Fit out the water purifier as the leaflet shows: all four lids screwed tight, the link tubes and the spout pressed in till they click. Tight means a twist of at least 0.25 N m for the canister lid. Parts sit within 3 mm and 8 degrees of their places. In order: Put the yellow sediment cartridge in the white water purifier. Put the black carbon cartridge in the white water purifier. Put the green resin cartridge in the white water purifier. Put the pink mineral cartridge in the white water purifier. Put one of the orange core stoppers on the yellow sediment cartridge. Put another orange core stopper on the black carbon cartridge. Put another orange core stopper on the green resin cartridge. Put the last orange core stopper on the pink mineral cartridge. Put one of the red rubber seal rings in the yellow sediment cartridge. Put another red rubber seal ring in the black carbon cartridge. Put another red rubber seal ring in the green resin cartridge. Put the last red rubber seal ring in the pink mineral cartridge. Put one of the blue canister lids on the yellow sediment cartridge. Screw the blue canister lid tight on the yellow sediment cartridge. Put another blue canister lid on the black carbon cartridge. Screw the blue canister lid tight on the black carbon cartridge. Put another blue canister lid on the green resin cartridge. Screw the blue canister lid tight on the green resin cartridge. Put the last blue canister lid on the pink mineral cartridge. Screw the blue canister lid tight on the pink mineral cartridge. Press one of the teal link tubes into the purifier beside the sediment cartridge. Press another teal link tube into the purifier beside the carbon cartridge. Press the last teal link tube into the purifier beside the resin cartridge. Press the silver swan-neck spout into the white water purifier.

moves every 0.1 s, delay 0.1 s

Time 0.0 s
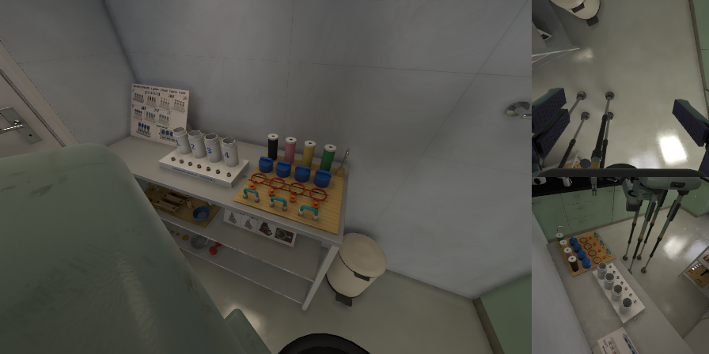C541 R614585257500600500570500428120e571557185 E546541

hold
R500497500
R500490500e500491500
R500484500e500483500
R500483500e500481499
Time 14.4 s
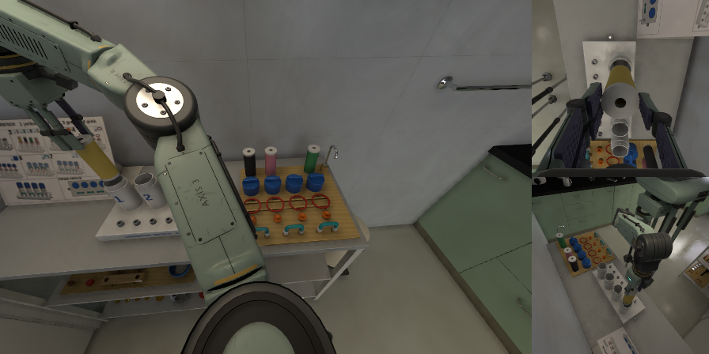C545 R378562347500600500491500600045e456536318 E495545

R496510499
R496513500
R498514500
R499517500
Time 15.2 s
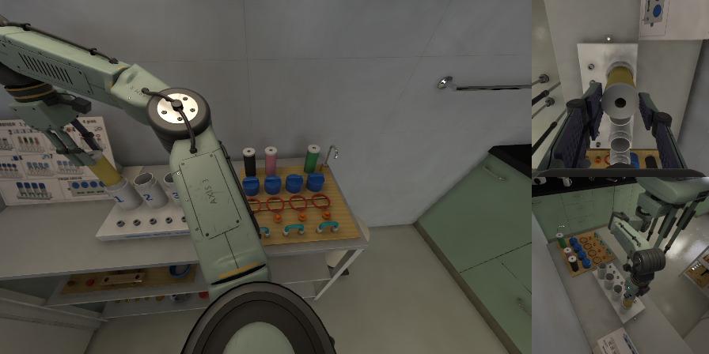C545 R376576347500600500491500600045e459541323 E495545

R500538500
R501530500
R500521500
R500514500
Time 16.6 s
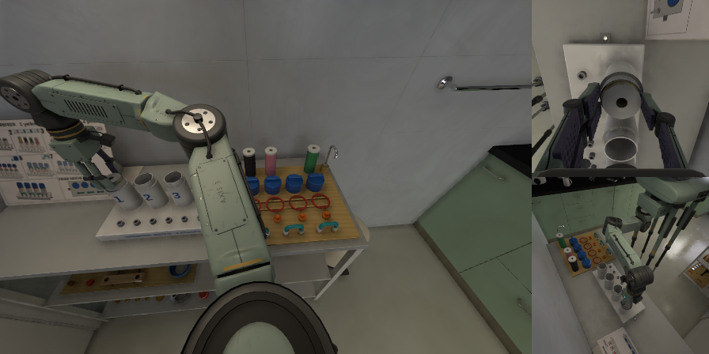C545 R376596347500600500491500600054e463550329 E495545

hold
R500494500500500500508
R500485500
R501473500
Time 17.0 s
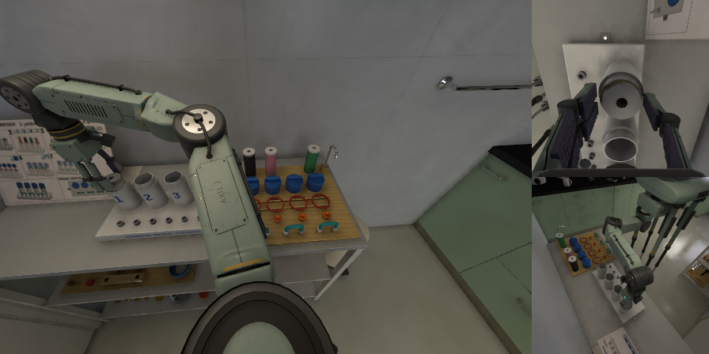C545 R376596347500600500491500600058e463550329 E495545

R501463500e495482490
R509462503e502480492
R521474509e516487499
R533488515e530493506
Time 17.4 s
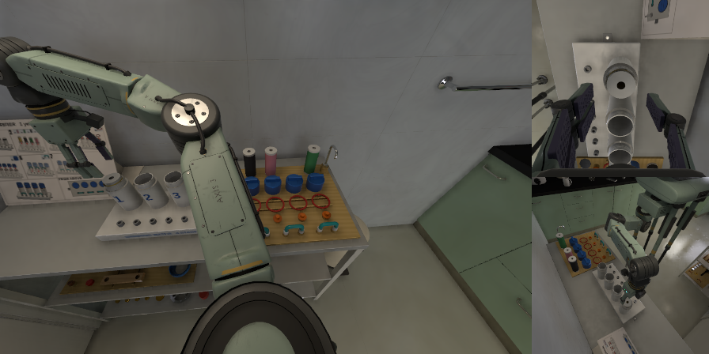C545 R378581347500600500491500600066e463543326 E495545

R544496519e541497510
R550500521e546499510
R550503521e546501508
R551503521e545501505
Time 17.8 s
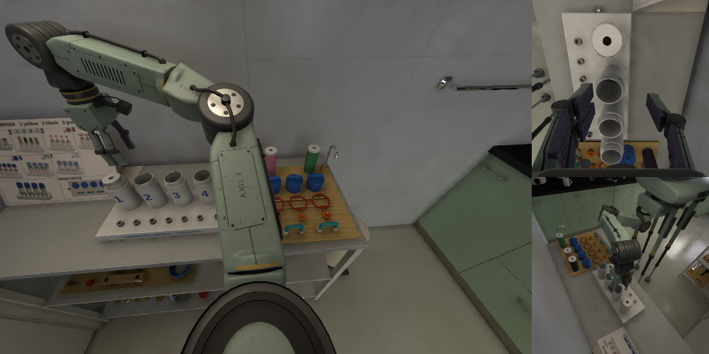C545 R396578355500600500491500600066e479541329 E495545

R551503522e543502502
R549503521e540503500
R550503521e539504499
R551503522e538504497
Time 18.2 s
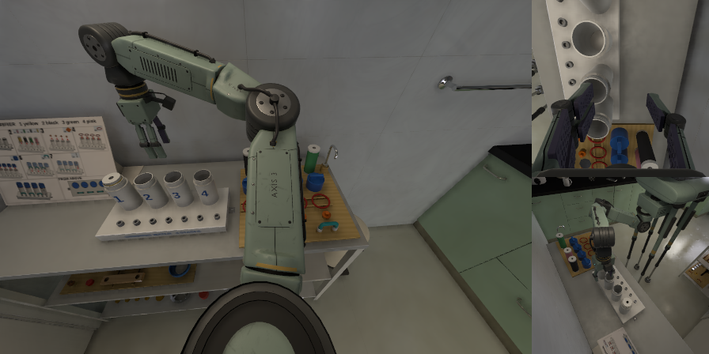C545 R418579364500600500491500600066e499542331 E495545

R551503522e536504495
R549503521e533505494
R551503521e532506494
R550504521e529506493
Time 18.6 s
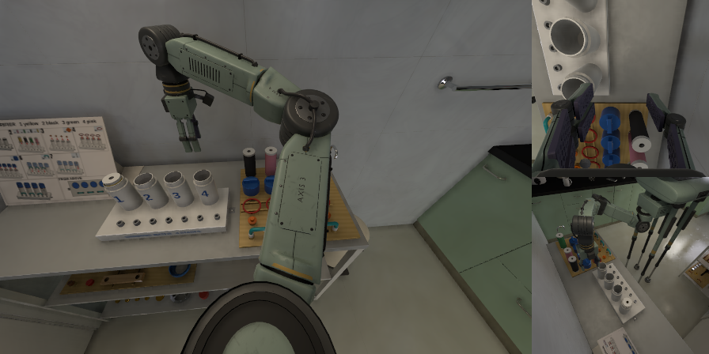C545 R440581374500600500491500600066e515544329 E495545

R549505521e527505492
R549505521e525506492
R548505520e522506492
R542506518e518506493
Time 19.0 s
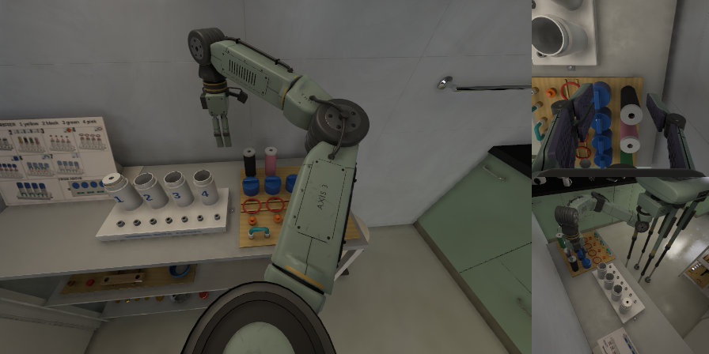C545 R460583382500600500491500600066e528547326 E495545

R533508514e514506495
R520510509
R509512504
R502510501
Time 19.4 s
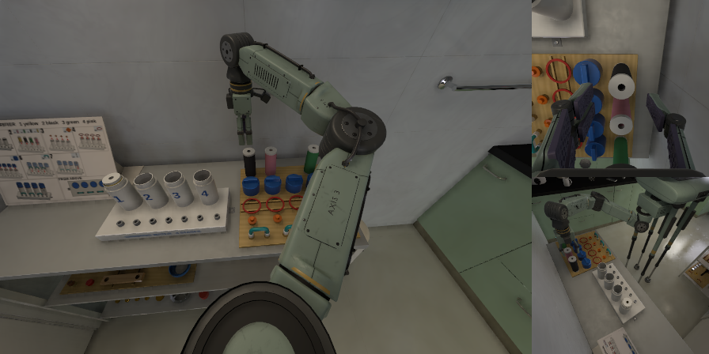C545 R477586389500600500491500600066e534550324 E495545

R500506500
hold
hold
hold
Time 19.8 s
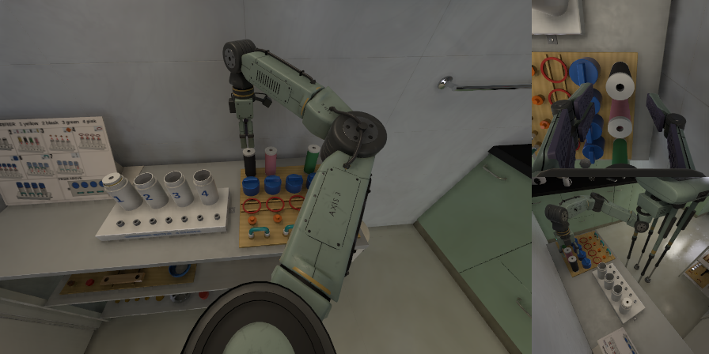C545 R478589390500600500491500600066e535551324 E495545

R500506499
R500512499
R501518500
R500520500e505508500
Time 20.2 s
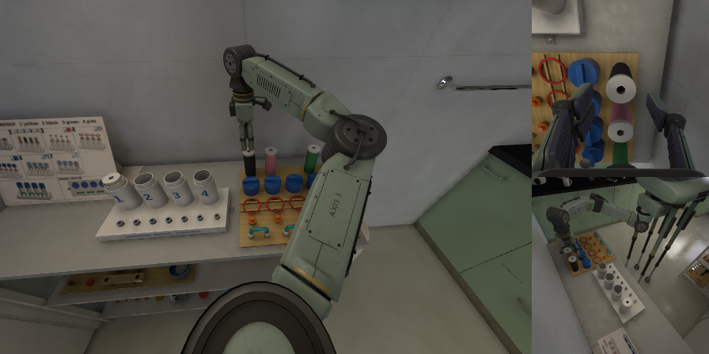C545 R478593389500600500491500600066e536553324 E495545

R500520500e504506500
R500517500
R500512500
R500507500
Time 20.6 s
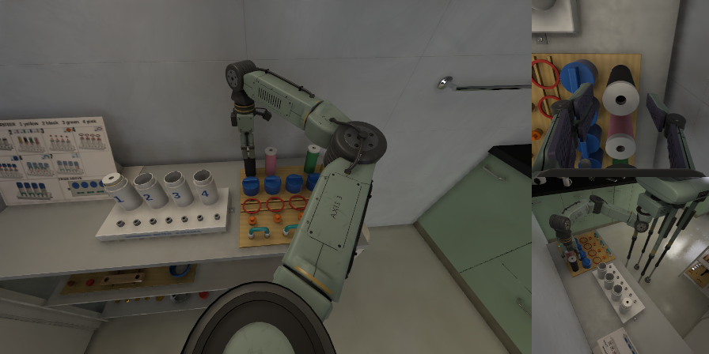C545 R478601389500600500492500600066e537556324 E495545

hold
hold
R500500500500499500460
R500500500500499500460
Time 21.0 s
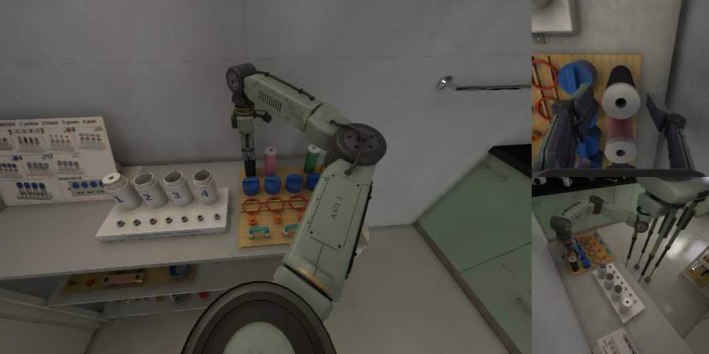C545 R478602389500600500491500600066e538557324 E495545

R500500500500500500460
R500500500500500500460
R500500500500500500460
R500500500500500500460
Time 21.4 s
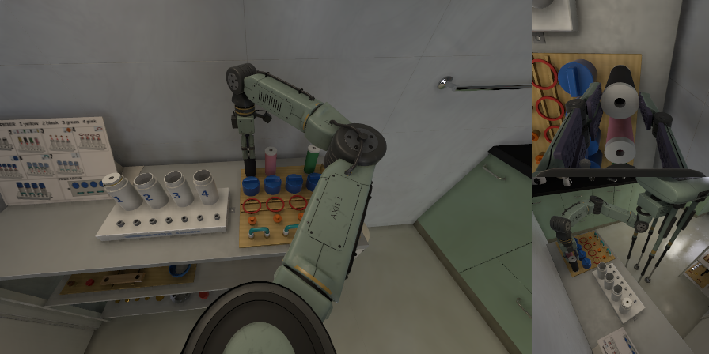C545 R478602389500600500491500600046e538557324 E495545

R500500500500500500490
R500500500500500500490
R500500500500500500490
hold
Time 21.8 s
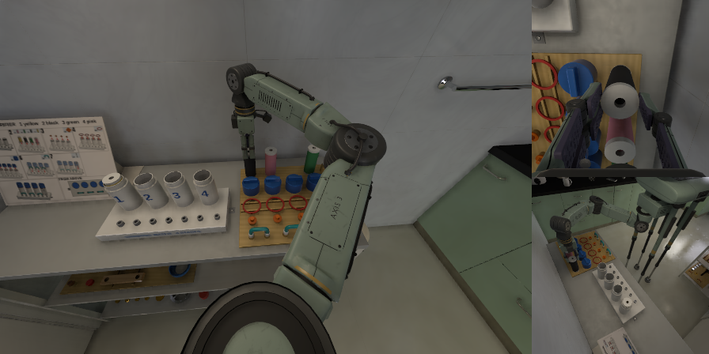C545 R478602389500600500491500600045e538557324 E495545

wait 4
R499490499
R496480498
R486469493
R475463488e484479501
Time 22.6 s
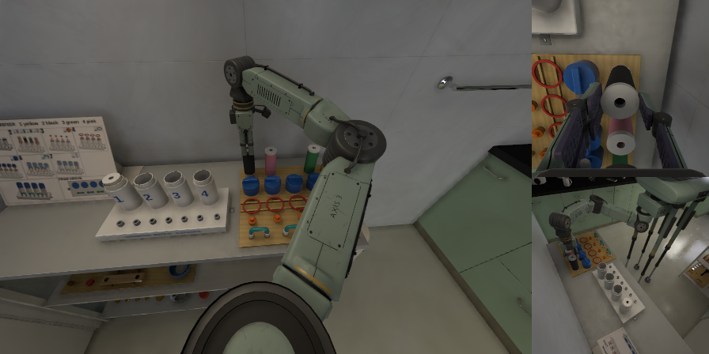C545 R476597389500600500491500600045e537556324 E495545

R467463483e480476501
R463467481e479480502
R460469479e476482503
R459471479e474483503
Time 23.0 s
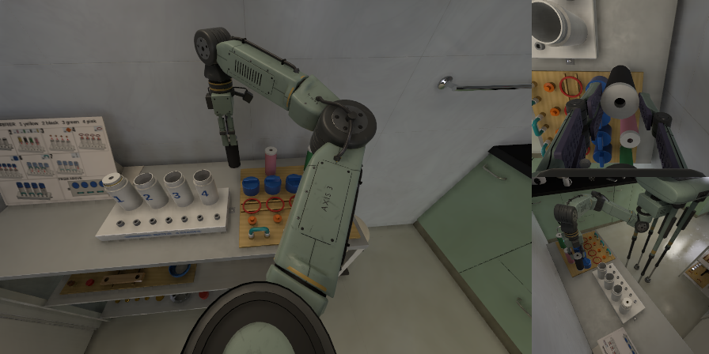C545 R464583382500600500491500600045e529547325 E495545

R459472479e472484503
R459474479e472485502
R457477478e469486502
R456479478e468487501
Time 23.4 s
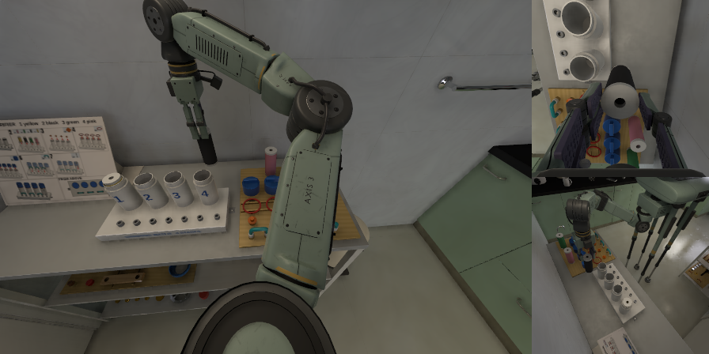C545 R443569371500600500491500600045e516539326 E495545

R455481477e467488500
R455483476e465490499
R455485477e464491497
R454486477e462492496
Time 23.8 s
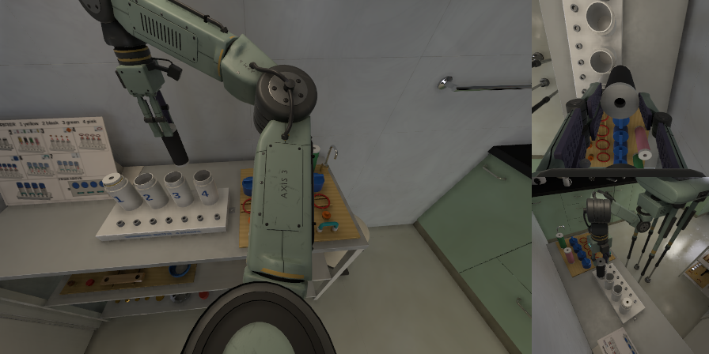C545 R423561361501600500491500600045e501534326 E495545

R454488477e462493495
R458492478e465495494
R464499481
R474506487
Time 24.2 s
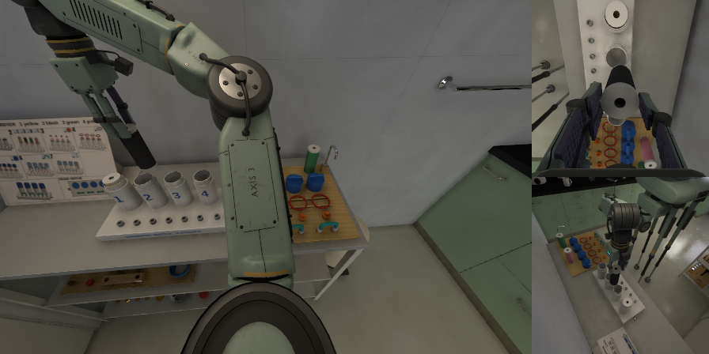C545 R404557351501600500491500600045e484531324 E495545

R486510493
R496511498
R500507500
R501503500
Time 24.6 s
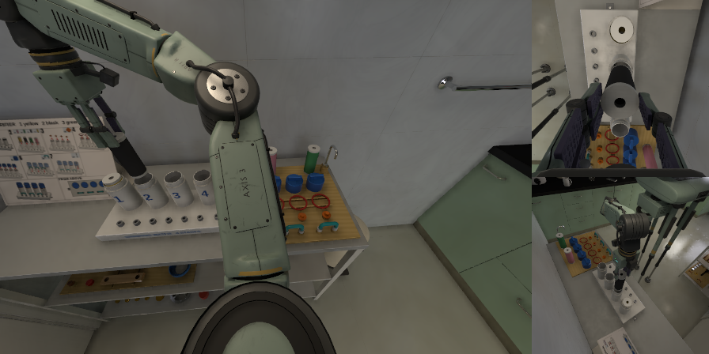C545 R398561349500600500491500600045e479533324 E495545

hold
R500500500
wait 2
R500505500
R500510501
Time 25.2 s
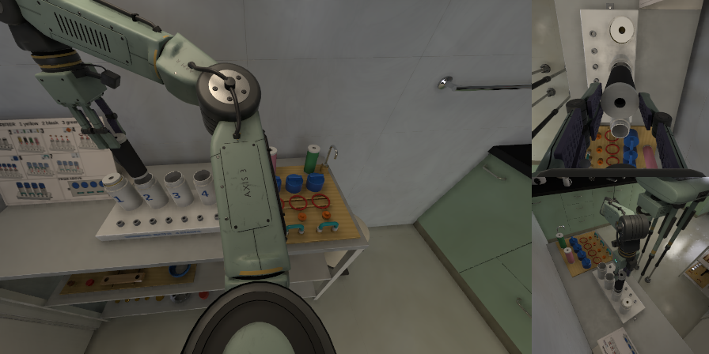C545 R398561349500600500491500600045e479533325 E495545

R500513501e505503502
R500513500
R500517499
R500523500
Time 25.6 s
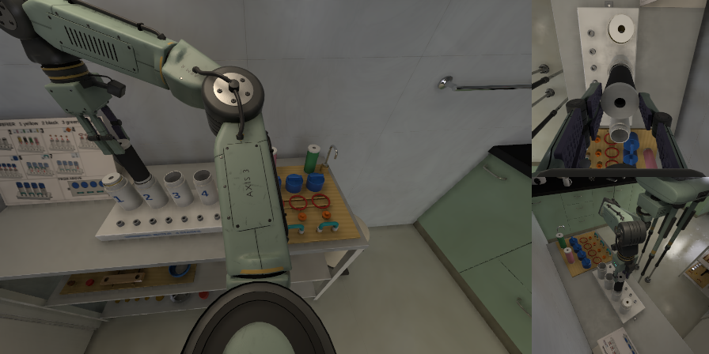C545 R398567349500600500491500600045e481535326 E495545

R501531501e509512508
R500538500e510513508
R500540500e508515508
R500536500e507516508
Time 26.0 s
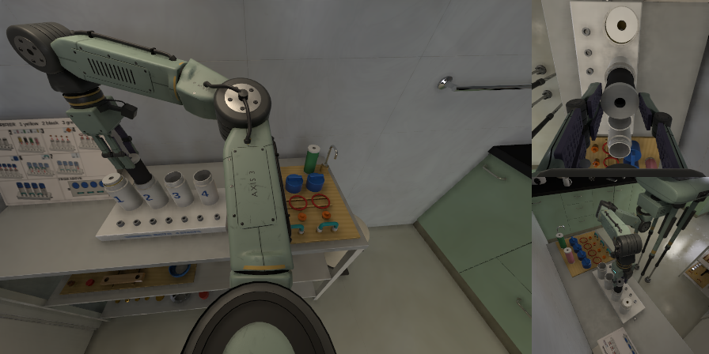C545 R398581349500600500491500600045e484540330 E495545

R500529500e505513506
R500521500
R500514500
R500508500
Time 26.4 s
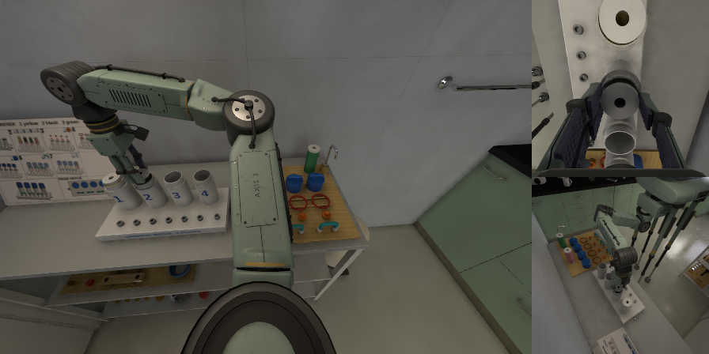C545 R398594349500600500491500600045e486546332 E495545

hold
R500501500
hold
hold
R500501500500500500514
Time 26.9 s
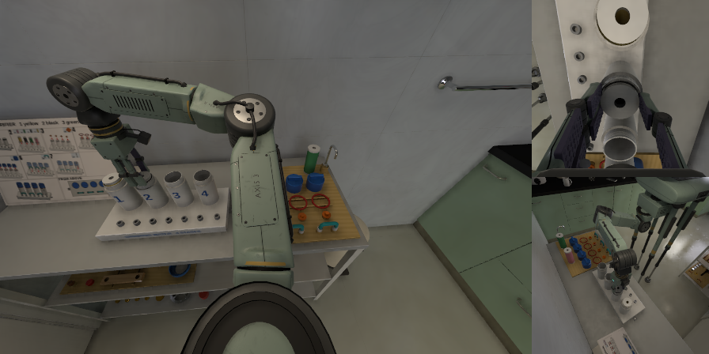C545 R398596349500600500491500600045e486547333 E495545

R500501500500500500513
hold
R500501499
hold
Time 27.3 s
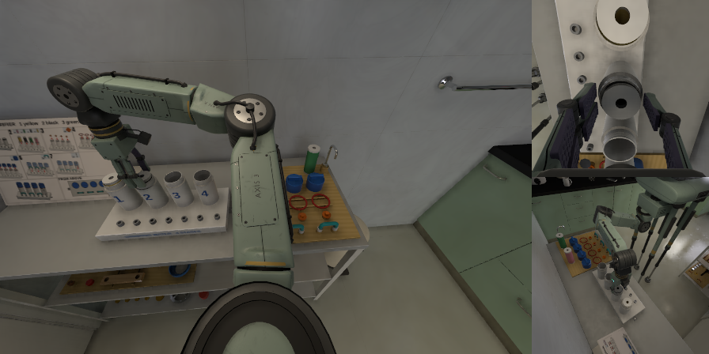C545 R398596349500600500491500600058e487547333 E495545

hold
R500495500500500500508
R500487500
R506481502
